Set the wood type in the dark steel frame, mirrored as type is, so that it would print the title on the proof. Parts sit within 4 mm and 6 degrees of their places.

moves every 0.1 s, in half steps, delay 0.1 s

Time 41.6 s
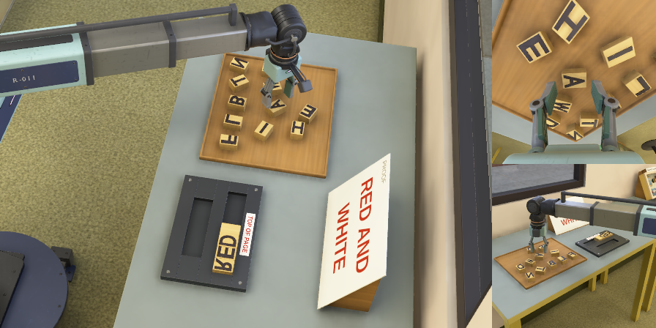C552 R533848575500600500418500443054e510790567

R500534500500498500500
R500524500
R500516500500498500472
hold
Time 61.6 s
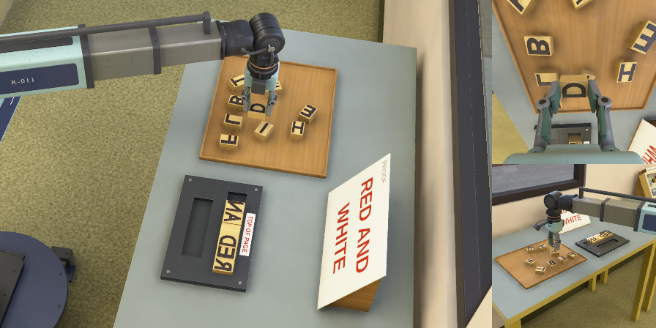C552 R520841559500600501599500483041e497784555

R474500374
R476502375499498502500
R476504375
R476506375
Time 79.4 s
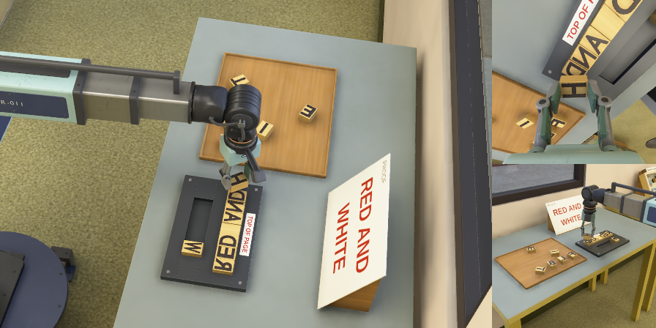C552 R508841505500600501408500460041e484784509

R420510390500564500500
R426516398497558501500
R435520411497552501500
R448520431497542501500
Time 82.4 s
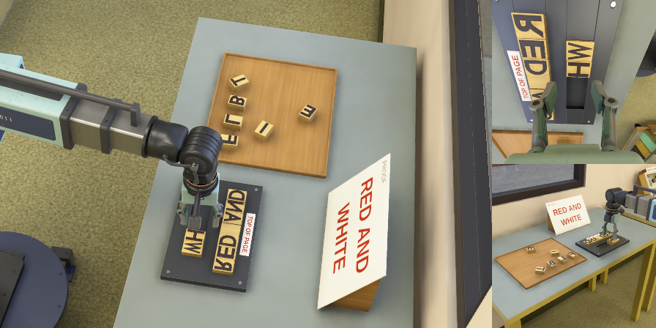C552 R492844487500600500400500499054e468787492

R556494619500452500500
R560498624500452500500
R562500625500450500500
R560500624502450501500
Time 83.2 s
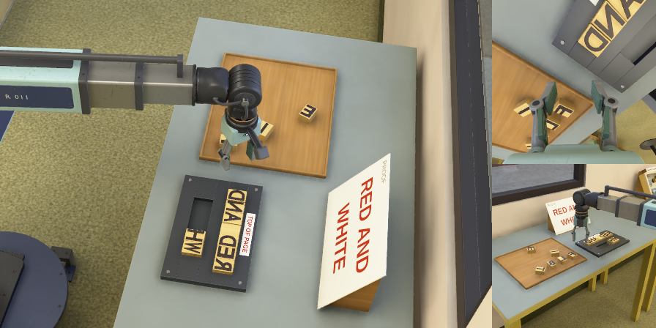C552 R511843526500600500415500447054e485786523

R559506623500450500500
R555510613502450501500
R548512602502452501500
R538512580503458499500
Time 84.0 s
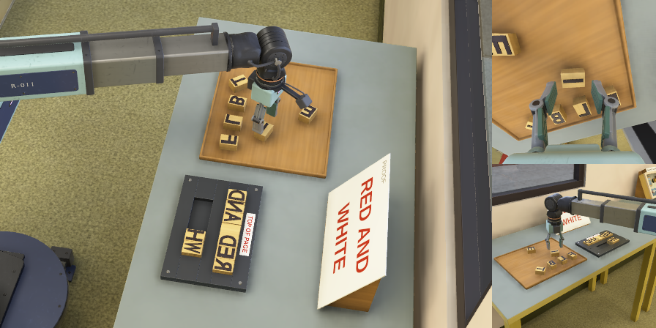C552 R525846556500600500450500414054e501788550

hold
hold
R498516499
R498530499
R498538499
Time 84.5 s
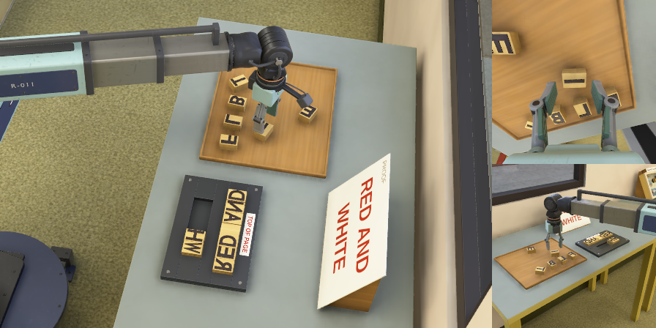C552 R526847556500600500451500413054e501789551

R500532500
R500522500
R500516500
hold
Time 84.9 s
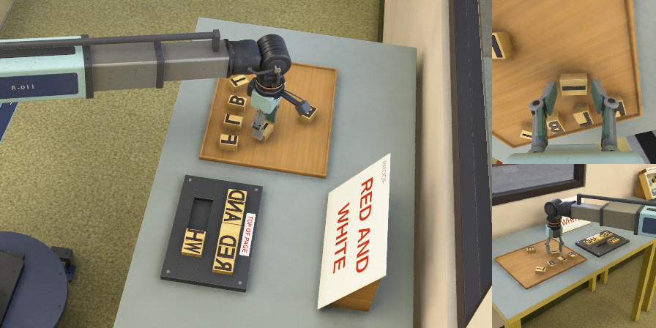C552 R525852556500600500451500413054e501794551

hold
hold
R500500500500500500472
hold
hold
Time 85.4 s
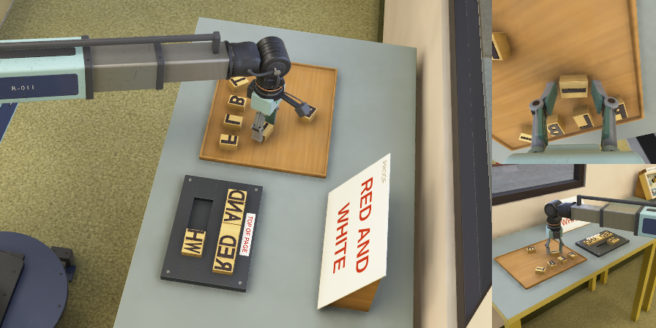C552 R525853556500600500451500413054e501795551

hold
hold
hold
R500490500
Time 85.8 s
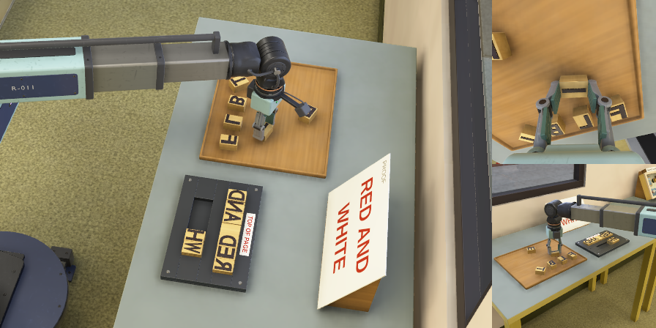C552 R525853556500600500451500413041e501795551

R500476500
R497458493500506500500
R490446482500512500500
R478446459500524500500
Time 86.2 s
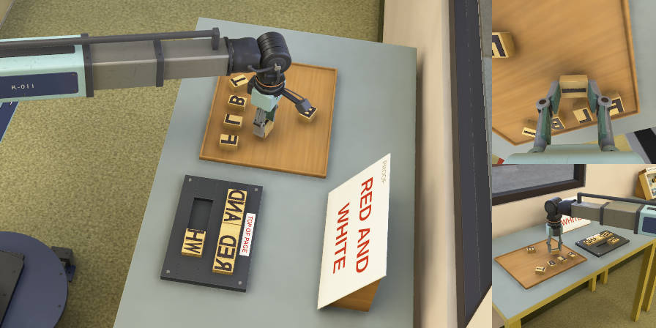C552 R525848555500600500448500414041e501790550

R463454430500536500500
R453472408500544500500
R446484397500548500500
R444494393500548500500
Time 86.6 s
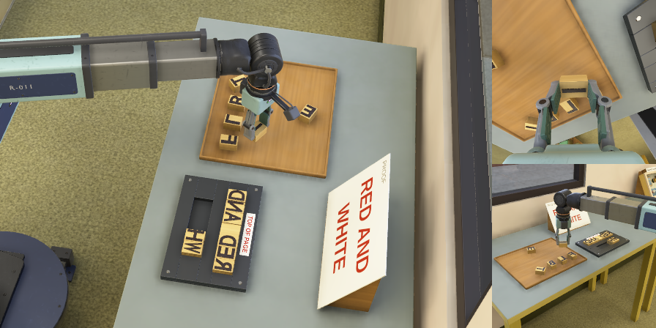C552 R519842544500600500433500426041e496785542

R443500390500550500500
R443500390500550500500
R443500390499550502500
R442500392499548502500
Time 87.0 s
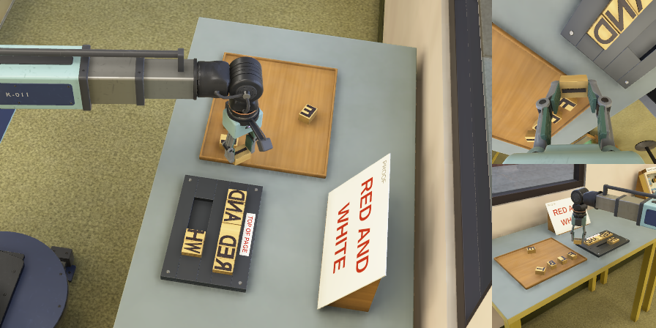C552 R509841525500600501414501449041e485784525

R442502392497548501500
R442506392497548501500
R442508392498548499500
R445512394500550500500
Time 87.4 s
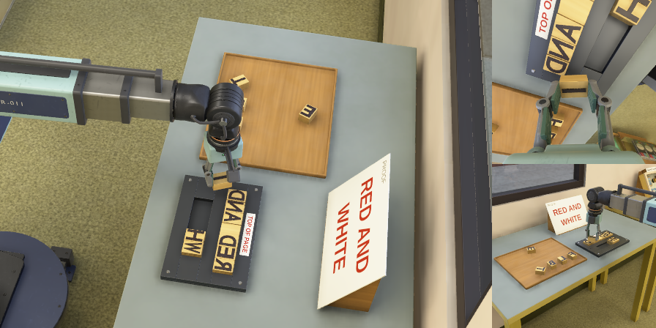C552 R499842506500600500403500476041e476785510

R448516400500550500500
R456520415499546502500
R465520434499540502500
R477514458497530501500
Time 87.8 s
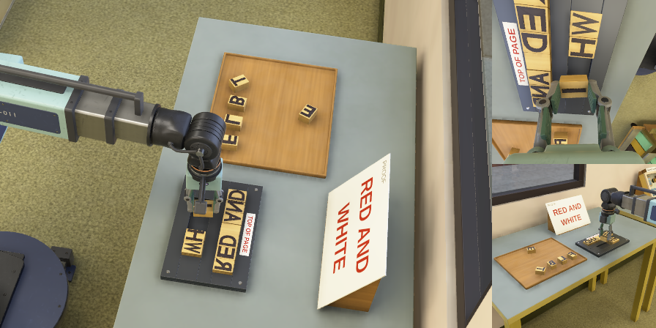C552 R491845490500600501400500504041e467787496

hold
hold
hold
R500502500
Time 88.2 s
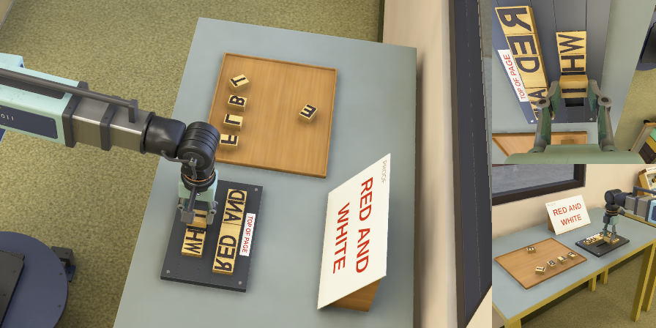C552 R488846486500600500401500514041e464788492

hold
hold
hold
R502508501
R502520501
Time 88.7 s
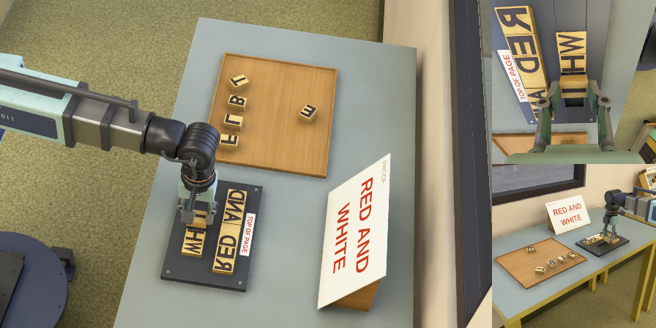C552 R488846486500600500401500514041e464788492

R502528501
R502528501
R500526500
R501522498
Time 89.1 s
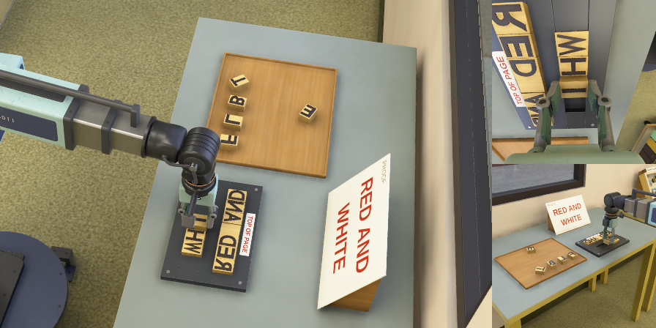C552 R489851486500600500401500514041e465793492

R499516497
R499510497500500500513
hold
hold
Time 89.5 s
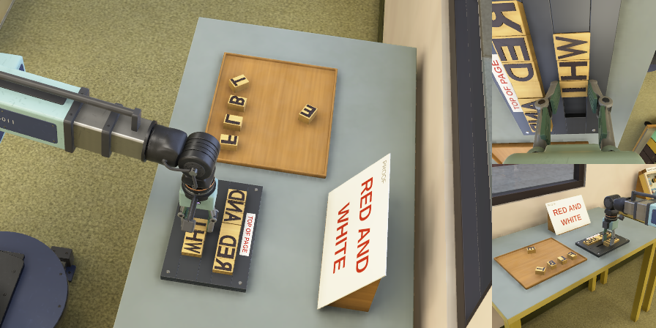C552 R489853486500600500401500514050e465794492

hold
R500498500
R500484500
R501468503
R504454517500496500500
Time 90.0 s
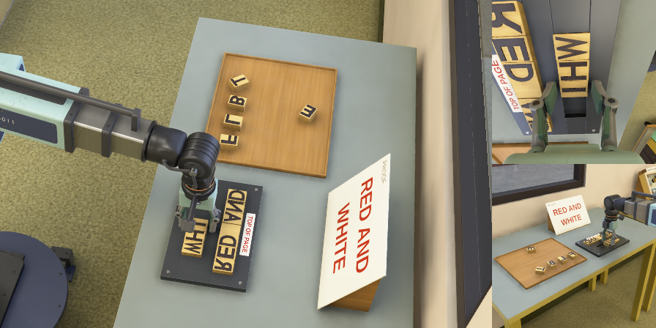C552 R489853486500600500401500514054e465794492

R508450537500492500500
R513458567500486500500
R520472594500482500500
R522486617502478501500
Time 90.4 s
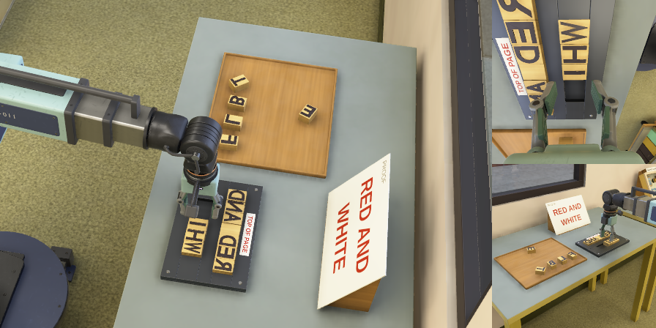C552 R490845491500600500401500510054e465787496

R526494631502478501500
R525498635503478499500
R527498636501478498500
R527500636501478498500
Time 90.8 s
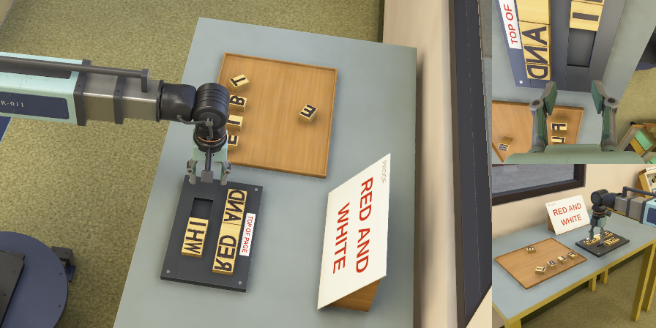C552 R494843512499600500400499497054e469786513

R529500637500478500500
R528500639502478501500
R526500638502476501500
R527500636503476499500
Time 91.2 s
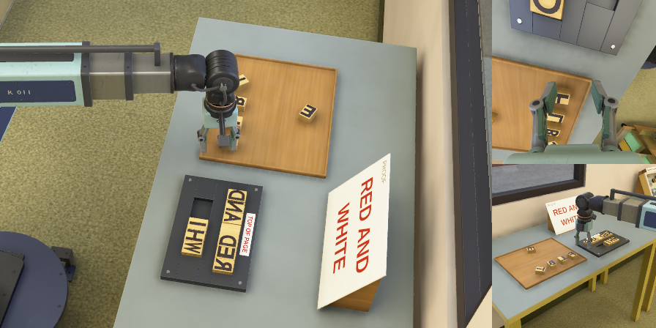C552 R499843535500600499401500484054e474786533

R527500636503478499500
R527500636501478498500
R527502636500478500500
R527504636500478500500
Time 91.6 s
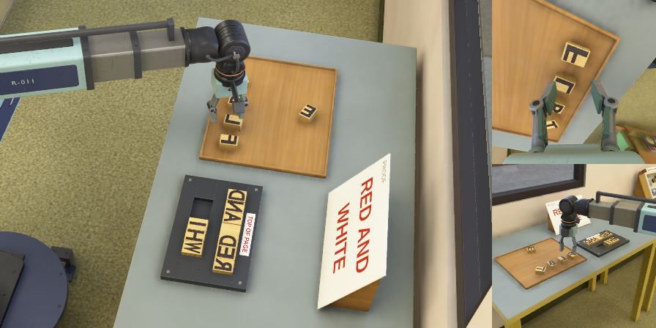C552 R503843559500600500404500471054e479786553

R527506636502478501500
R524508625502478501500
R521512611502478501500
R518512586503480499500
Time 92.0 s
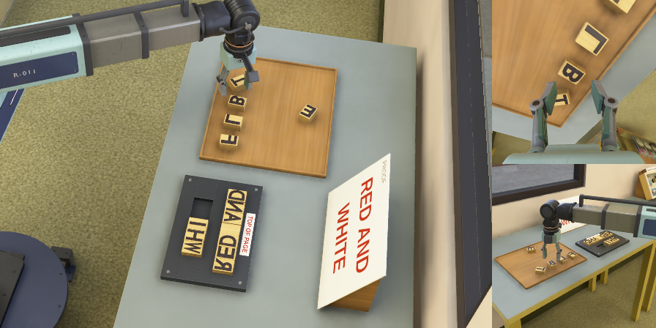C552 R508844582500600500409500459054e485787573

R511512563501482498500
R507508535
R502504515
hold
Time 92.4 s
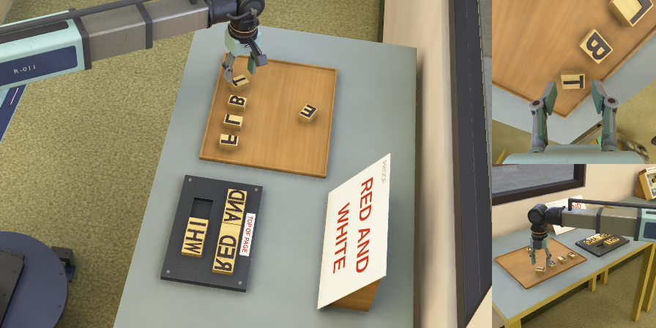C552 R511846595500600500414500449054e488788584

hold
R498516499
R498530499
R497538501
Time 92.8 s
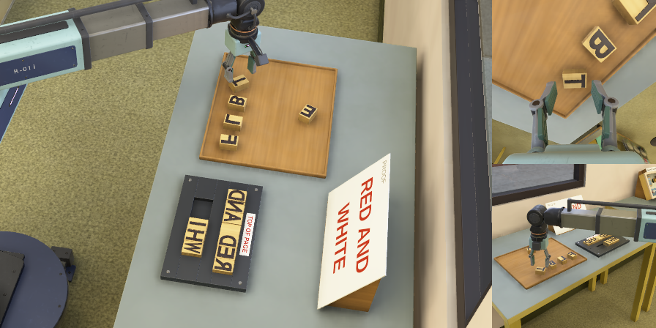C552 R511847595500600500414500449054e488789584

R499534502
R499524502
R500516500500500500472
hold
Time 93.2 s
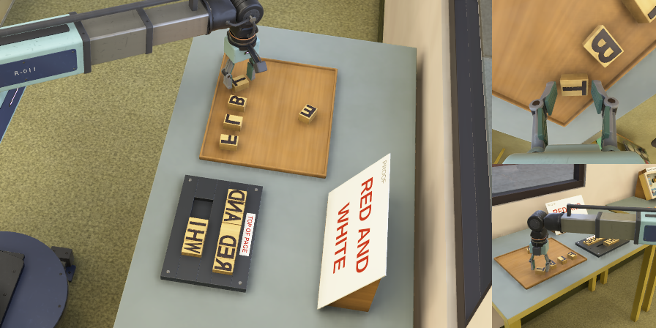C552 R510853595500600500414500449054e488794584

hold
hold
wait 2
R500498500
R500484500
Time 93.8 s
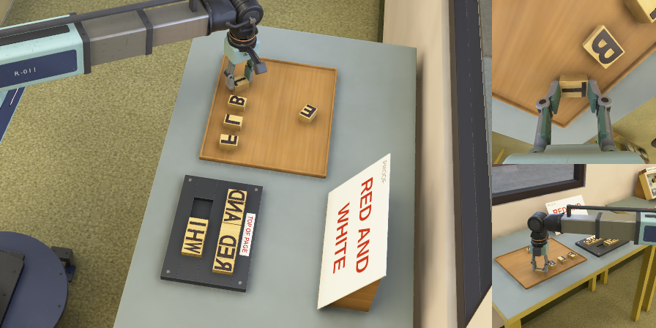C552 R510853595500600500414500449041e488795584

R499466497500498500500
R497450486500492500500
R494444471500484500500
R489450442500468500500
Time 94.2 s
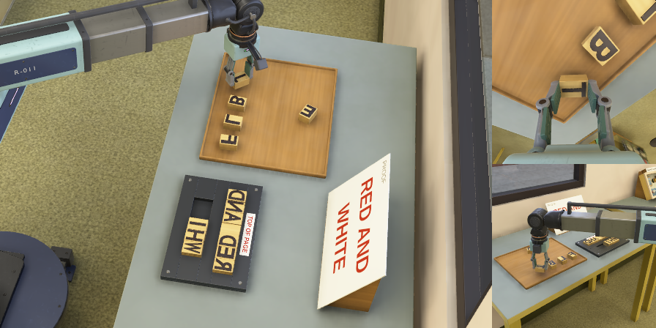C552 R510848594500600500416500447041e487789582

R483464417500454500500
R479480396500438500500
R478490390500428500500
R477496388499422502500
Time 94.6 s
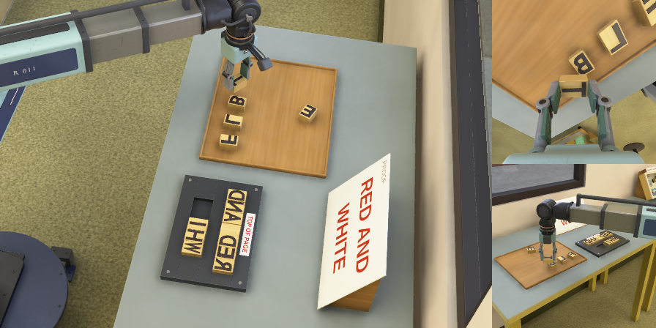C552 R508842582500600501430501429041e484785572

R479500389499418502500
R479500389500418500500
R478500390500418500500
R476500389498418499500
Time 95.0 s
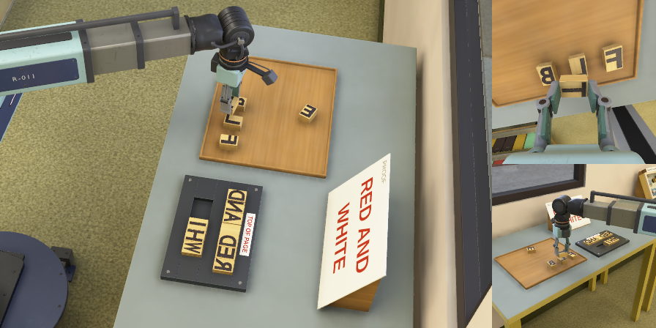C552 R504841563500600501470501405041e480784555

R476500389498418499500
R477500388498418499500
R477500388500418500500
R477500388498418499500
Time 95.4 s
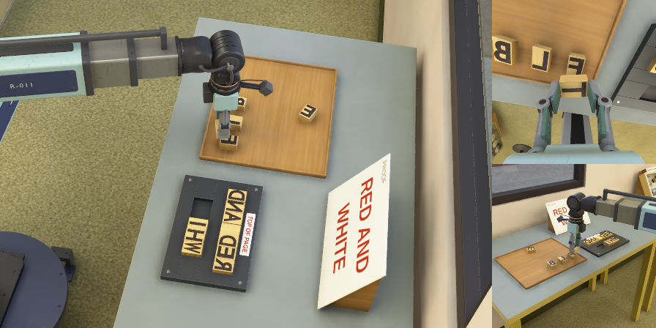C552 R500841544500600501518501402041e475784539

R476500389498418499500
R478502390498418499500
R478504390500418500500
R479508389499416502500
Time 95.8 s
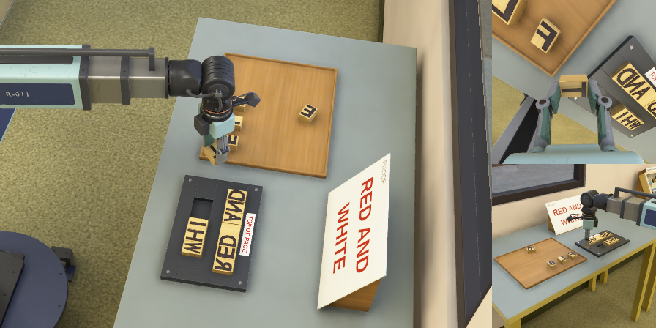C552 R496841525500600501561500421041e471784523

R477510388497418501500
R477514392498424499500
R479518400498432499500
R484518420500446500500
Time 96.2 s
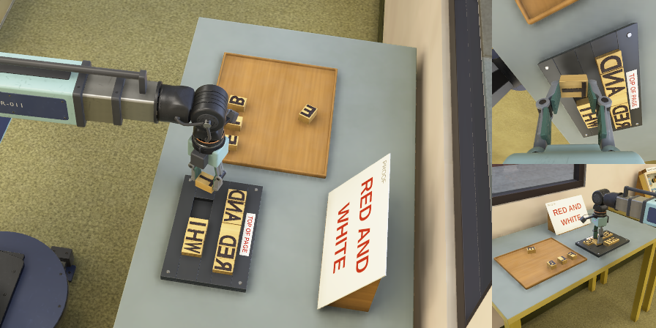C552 R492843506500600500591500458041e467786508

R490518440500458500500
R493512465
R496506483498488499500
hold
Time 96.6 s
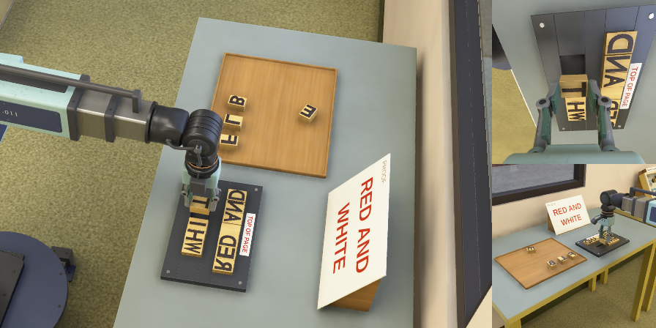C552 R490846494500600501599500485041e465788498

hold
hold
R502510501
R502518501
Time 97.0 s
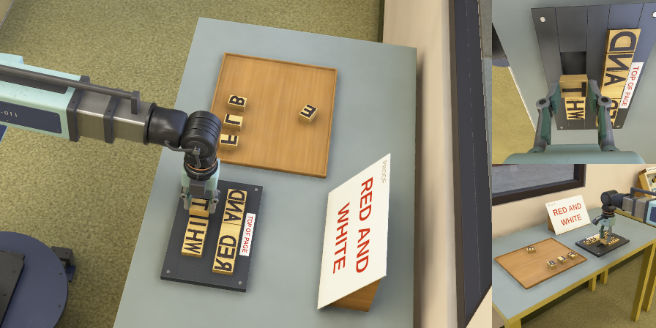C552 R490846493500600500599500486041e465788498

R502526501
R502528501
R500526500
R501524498
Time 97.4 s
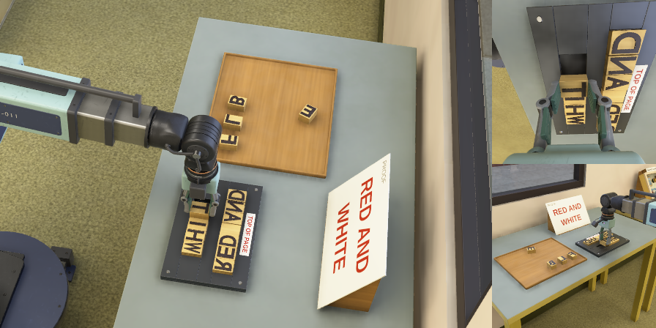C552 R490851493500600500599500486041e465792498

R499516497
R499510497500500500513
hold
hold
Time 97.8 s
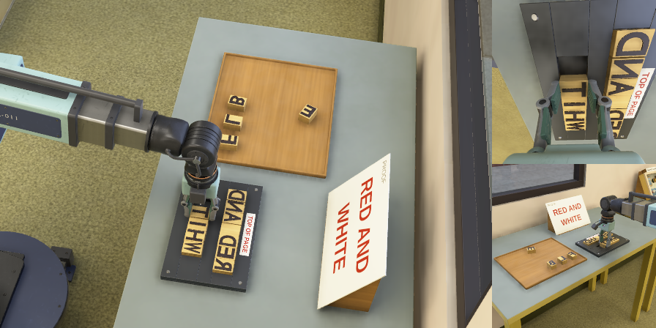C552 R490853493500600500599500486041e465794498

hold
R500498500
R500484500
R503468502
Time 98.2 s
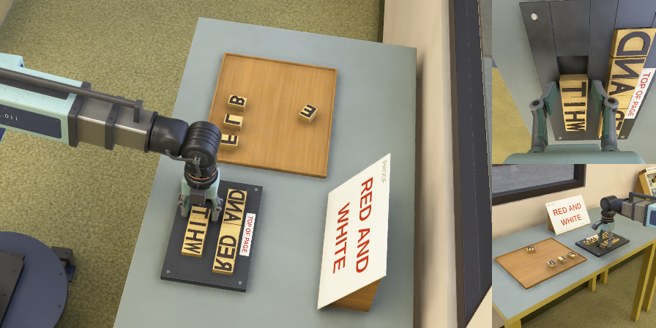C552 R490853493500600500599500486054e465794498

R511454513500492500500
R524450529500484500500
R544460555500474500500
R562472575500466500500
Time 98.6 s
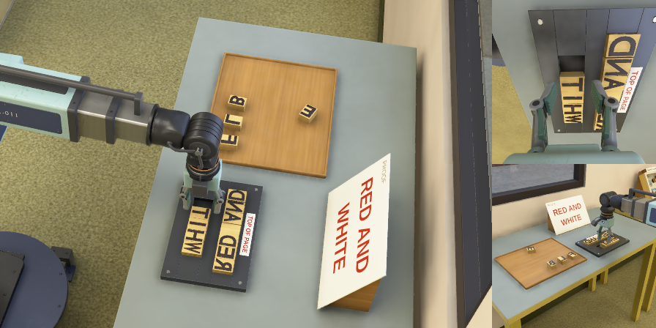C552 R491847495500600500599500490054e467789499

R575486595500460500500
R583494605500458500500
R588498610502458501500
R589500611502458501500
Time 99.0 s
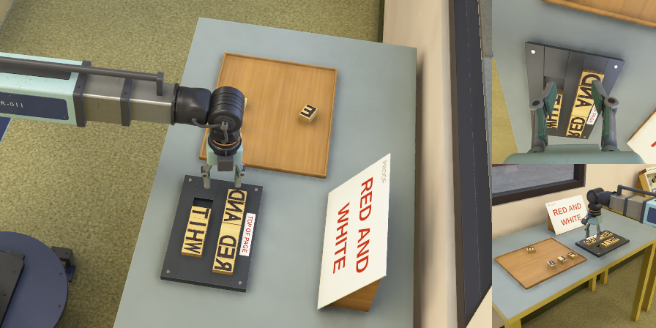C552 R503843509500600500599500511054e478786511

R589500611502458501500
R589500611501458498500
R588500610501458498500
R588500610501458498500
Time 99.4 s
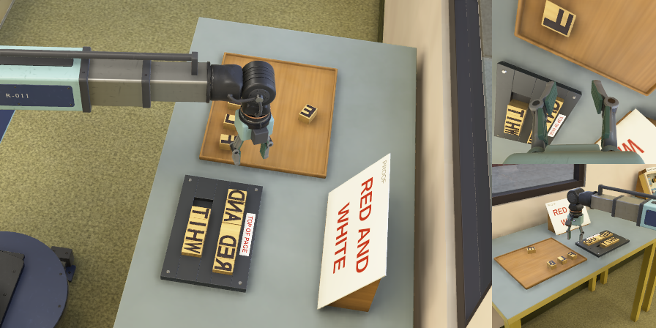C552 R518843528499600500593501536054e494786527

R589502611500458500500
R589502611500458500500
R589504611500458500500
R586506609503458499500
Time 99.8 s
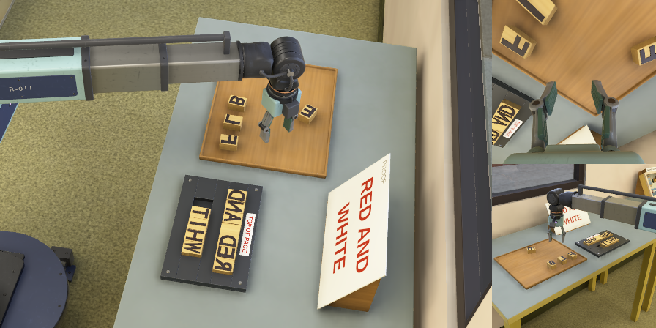C552 R536843550500600499580501560054e513786548

R579510600503458499500
R570512589503460499500
R554512568500464500500
R540512550500470500500
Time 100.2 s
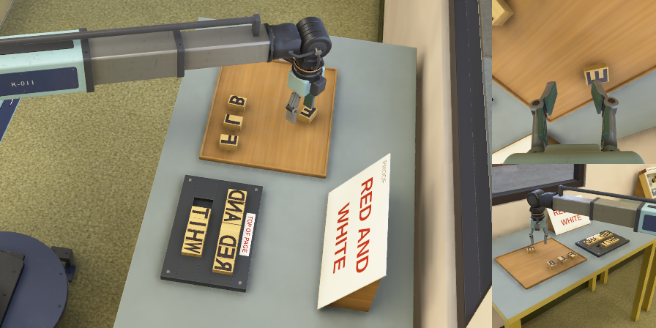C552 R548845565500600500565500576054e524787559

R523508528500480500500
hold
hold
hold
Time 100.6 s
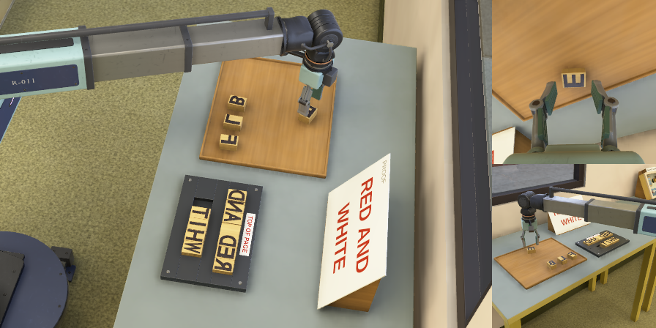C552 R553846571499600500553501585054e529789565

hold
R500514500
R499528497
R499536497
R499534497
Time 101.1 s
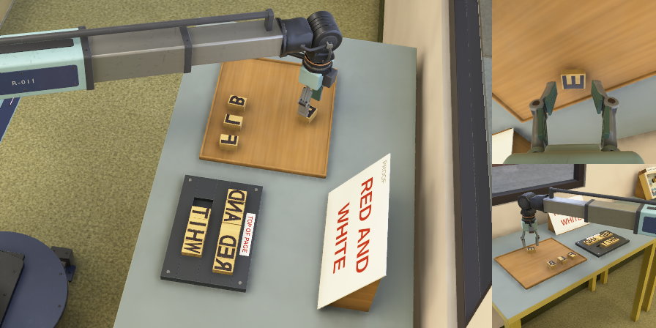C552 R553849571499600500553500585054e529792565

R500524500
R500514500
R500508500
hold
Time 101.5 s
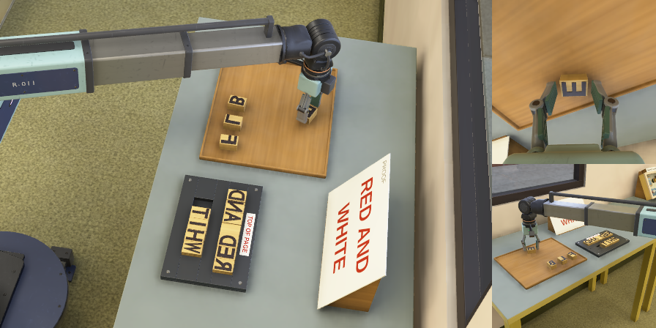C552 R553853571499600500553500585054e529795565

R500502500500500500472
hold
hold
hold
